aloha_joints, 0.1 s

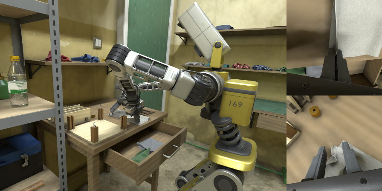R joints 78 8 -88 56 -98 41 -2, 636 68 840, 44 53 -73, 77 -64 -1, 30. L joints 113 28 -133 106 -65 38 52, 419 66 822, 1 -33 -94, -10 -94 33, 2. Torso joints 332. Base. Camera -130 791 1182, 57 -79 -22, -80 -59 6
[1.972, 0.485, -2.317, 1.855, -1.127, 0.659, 0.914, 0.02, 1.365, 0.139, -1.533, 0.982, -1.712, 0.712, -0.041, 0.27, 0.332, 0.000, 0.000, 0.000]

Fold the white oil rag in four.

[1.972, 0.484, -2.318, 1.855, -1.127, 0.659, 0.915, 0.00, 1.341, 0.104, -1.530, 0.920, -1.704, 0.693, -0.079, 0.27, 0.332, 0.000, 0.000, 0.000]
